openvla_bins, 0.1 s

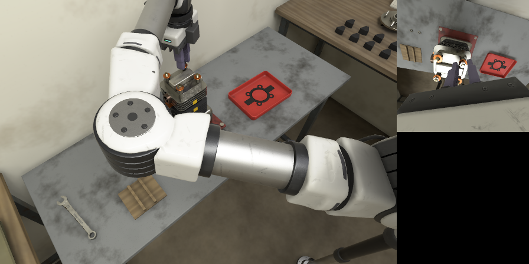R -40 -190 703, 4 54 84, 42 -77 48, 21. Base. Camera 1458, -4 -55 -84

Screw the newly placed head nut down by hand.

128 128 128 127 106 94 49 128 128 128
